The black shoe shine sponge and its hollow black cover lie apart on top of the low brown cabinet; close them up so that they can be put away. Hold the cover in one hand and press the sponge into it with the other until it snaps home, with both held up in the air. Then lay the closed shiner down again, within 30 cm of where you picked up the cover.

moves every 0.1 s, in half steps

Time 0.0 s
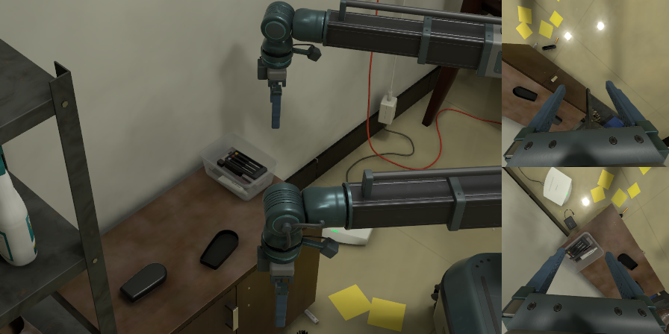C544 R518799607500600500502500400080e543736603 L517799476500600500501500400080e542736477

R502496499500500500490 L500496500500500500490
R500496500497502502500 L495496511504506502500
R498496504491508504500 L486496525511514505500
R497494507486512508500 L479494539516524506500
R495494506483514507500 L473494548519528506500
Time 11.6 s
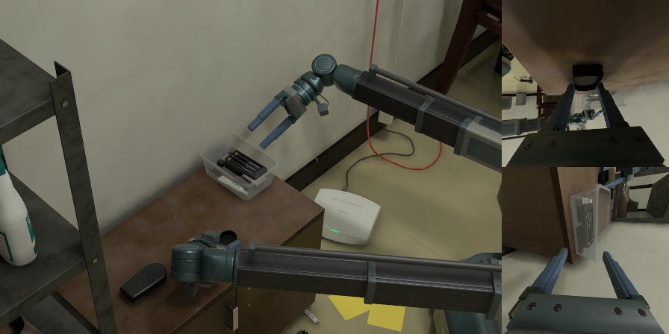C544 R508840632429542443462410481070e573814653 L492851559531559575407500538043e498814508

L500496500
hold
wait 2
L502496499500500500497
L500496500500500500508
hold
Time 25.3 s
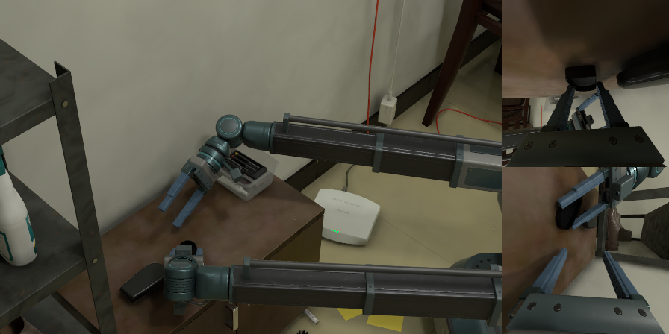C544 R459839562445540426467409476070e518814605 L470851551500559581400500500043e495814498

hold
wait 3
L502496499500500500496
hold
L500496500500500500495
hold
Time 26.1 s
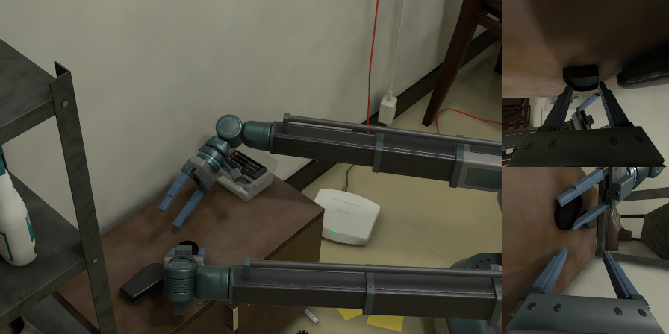C544 R459839562445540426467409476070e518814605 L470851551500559581400500500049e495814498

hold
L502496499500500500490
hold
L500496500500500500504
hold
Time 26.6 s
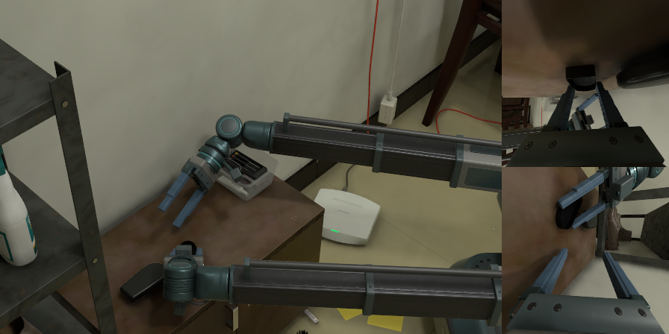C544 R459839562445540426467409476070e518814605 L470851551500559581400500500041e495814498

hold
hold
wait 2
L502494499500500500497
L502494499500500500508
hold
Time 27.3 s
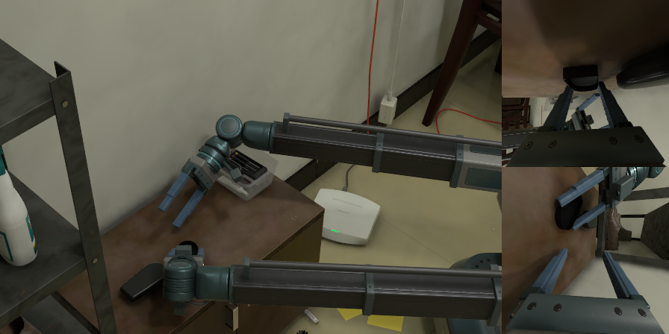C544 R459839562445540426467409476070e518814605 L470851551500559581400501500048e495814498

hold
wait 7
L502476503510498498500
R503494500 L506456508521496495500
R506490498497498500500 L513446508525492487500
R509488499496496501500 L520448508525488480500
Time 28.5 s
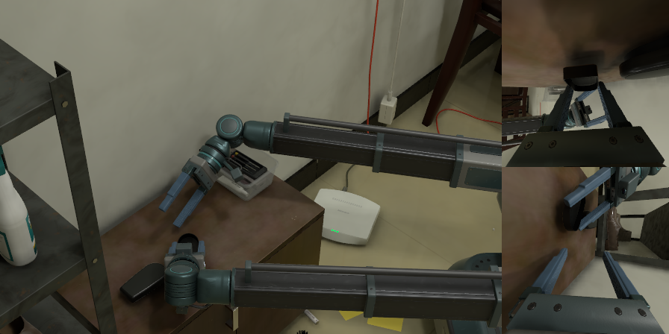C544 R459839562446539426467409476070e518814605 L471845552500549587400505497048e496814496

R509486499496496501500 L526456509520484473500
R510486500496496501500 L529468509514482471500
R512484499494496502500 L530478508509482467500
R512484499494496502500 L529484506506484467500
R510486498496496501500 L526488506506484467500
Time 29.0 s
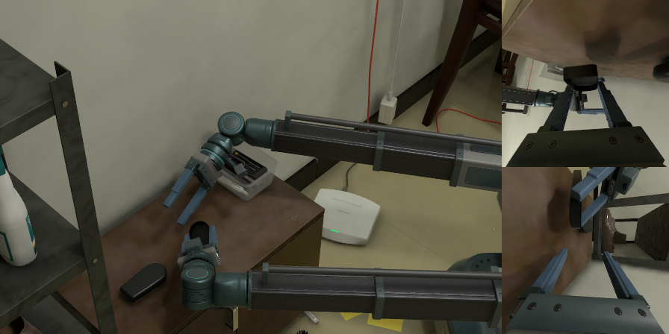C544 R462836562448535422468407480070e519814607 L478838554498539592407533484048e505814494

R510486498496496501500 L523488506504482468500
R510484498494496502500 L519488506504482468500
R510484498496496501500 L515488504506482467500
R509486499496494501500 L507486503507482468500
R510488498496494501500 L500484500508480470500
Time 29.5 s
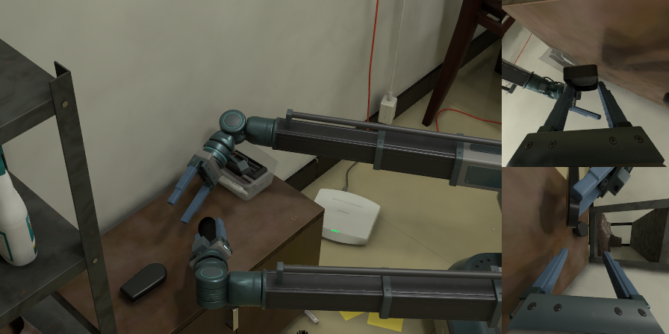C544 R464834562451531418470406482070e520814608 L482836555494536593424559473048e511814495

R509490499497496500500 L490484497508480470500
R509490496497496500500 L482482495509478471500
R508490497497496500500 L474480494512478472500
R508488497496496501500 L471478494512478472500
R508488497496496501500 L468478493513478474500
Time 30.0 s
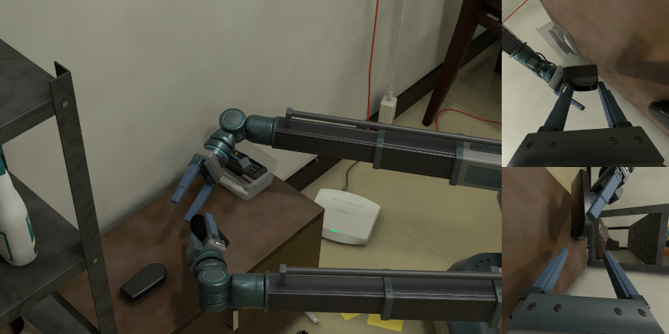C544 R466832561454529416470406484070e520814609 L478833554486531594446578467048e512814493

R510486498496494501500 L468478493513476474500
R512484499494494502500 L473478492513476474500
R513480501494496502500 L477478494516478474500
R514478500491496501500 L478476496516478474500
R516476501491494501500 L479478495516478474500
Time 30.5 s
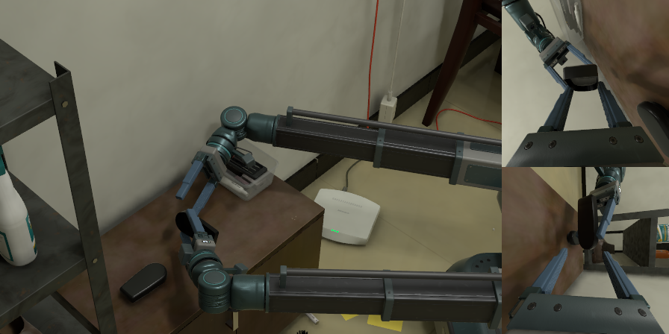C544 R469829561458523412472405488070e520814611 L470828553472523593477593470048e512814493

R514474502490494502500 L481478494517478476500
R514474502490496502500 L481478494519480475500
R516474501490496502500 L484478494519480475500
R514472500491496504500 L484478494519480475500
R512472496491496504500 L485478493520480476500
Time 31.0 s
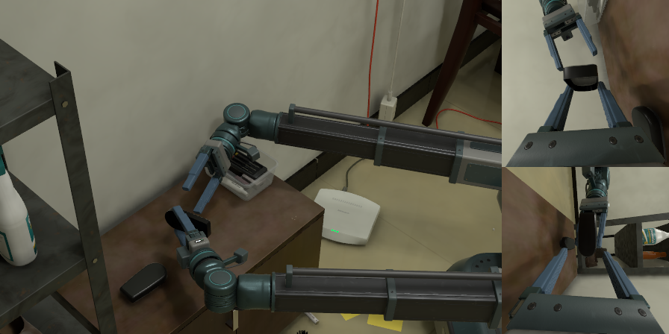C544 R473823561461514409474403496070e522814613 L465824551460516590504599484048e515814493

R509472489491496504500 L486480490520480476500
R503476473492498503500 L489482491518484480500
R496482463494500502500 L491484494514488485500
R497488471 L495490496509494491500
R498492487
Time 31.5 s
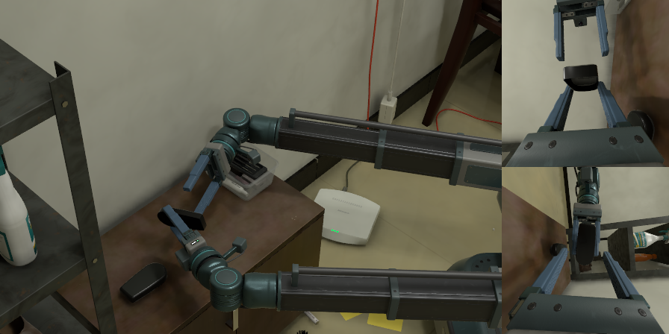C544 R473819555462508408476403502070e522814609 L462821550451511586521598500048e518814494

hold
hold
hold
R498496490501502502500 L503496508
R492496479501504502489 L504494517500502500500
R489496471501504502500
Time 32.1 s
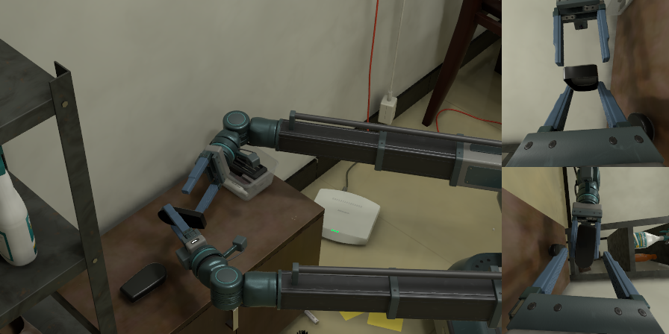C544 R472819553461508408477403502070e522814606 L462821551451511587522598500048e518814495

R489498471501504502486 L502494506500502500500
R490498472501504502500 L503494500500502500500
R491496477500504500500
R495496486500502500500 L502494499500502500500
hold
